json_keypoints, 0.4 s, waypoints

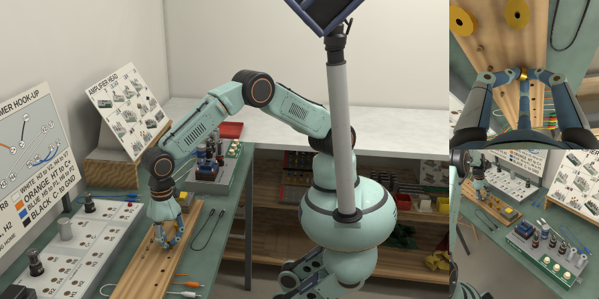R 378 459 900, -6 4 -100, -85 51 7, 11, tips 0 -16 146, 10 7 145, -11 7 145. Base. Camera -87 1375 1668, 27 -86 -42, -96 -29 -1
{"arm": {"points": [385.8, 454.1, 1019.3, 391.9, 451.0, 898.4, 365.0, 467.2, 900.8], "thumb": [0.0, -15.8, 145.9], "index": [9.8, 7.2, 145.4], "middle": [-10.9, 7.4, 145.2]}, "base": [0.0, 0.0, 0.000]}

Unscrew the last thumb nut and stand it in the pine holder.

{"arm": {"points": [385.8, 454.0, 1017.3, 387.0, 453.9, 896.9, 369.9, 464.2, 898.4], "thumb": [0.0, -7.0, 141.9], "index": [3.9, -1.0, 141.5], "middle": [-5.0, 1.4, 141.2]}, "base": [-0.1, -0.1, -0.001]}
